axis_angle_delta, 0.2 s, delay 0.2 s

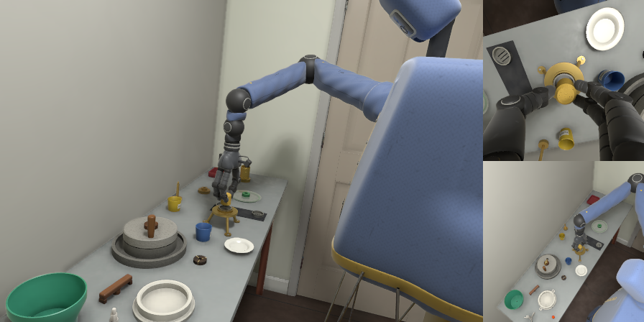R 646 -154 132, -1 1 -100, 2 100 1, 31, tips 0 -25 177, 15 28 178, -15 28 178. Base. Camera 27 869 579, 47 -84 -25, -85 -51 11

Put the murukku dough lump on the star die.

position: 0.0 0.0 -0.2; rotation: -0.57 -0.82 -0.02 0.5; gripper: 1.6; thumb: 0.0 0.4 -0.1; index: 0.0 0.0 0.0; middle: 0.0 -0.2 0.0
base: 0.0 0.0 0.0
